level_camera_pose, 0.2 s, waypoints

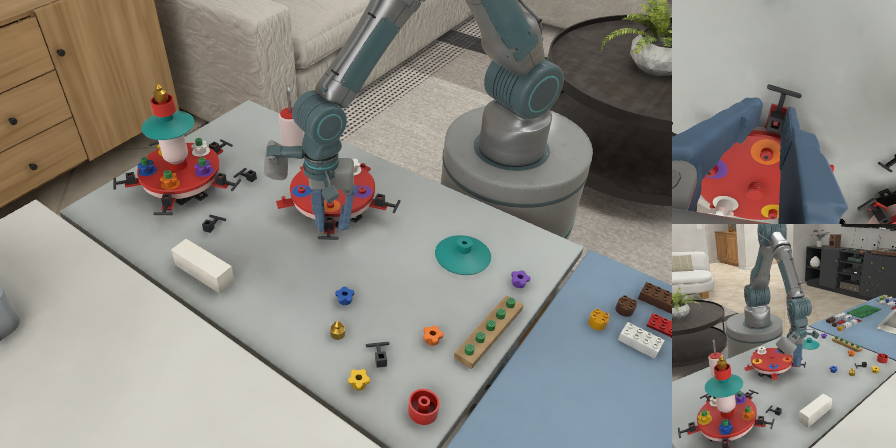R -48 835 931, 0 100 -1, -100 0 6, 28. Base. Camera 1640, -2 67 74, 100 3 0
R488709483500600499400500506028 B500500500

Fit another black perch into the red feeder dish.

R488705482
